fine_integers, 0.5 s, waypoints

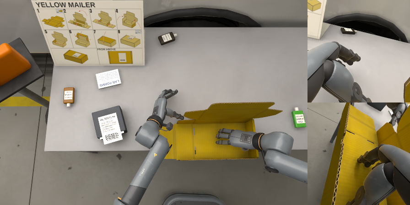R 512 -48 21, -3 -4 -100, 30 95 -5, 96, tips 17 -13 122, 29 104 124, 6 108 124, -18 107 121. L 668 192 57, 25 -75 -62, -95 -31 0, 96, tips 17 13 122, 29 -102 125, 6 -107 125, -18 -107 121. Base. Camera 423 293 1014, 25 0 -97, 4 -100 1
51208,-4779,2146,-4803,-30786,738,9600,1707,-1286,12178,2886,10406,12416,560,10782,12412,-1801,10715,12076,66756,19213,5712,19770,-14334,9649,9600,1685,1279,12190,2866,-10217,12473,560,-10688,12454,-1803,-10739,12082,0,0,0

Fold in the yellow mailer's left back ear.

51084,-5174,876,-4887,-30451,1572,9600,1718,-1292,12177,2873,10598,12399,560,10641,12569,-1841,10697,12080,61113,16140,4616,20562,-12820,10654,9600,1695,1280,12187,2867,-10623,12355,560,-10648,12451,-1757,-10662,12135,-6,0,4
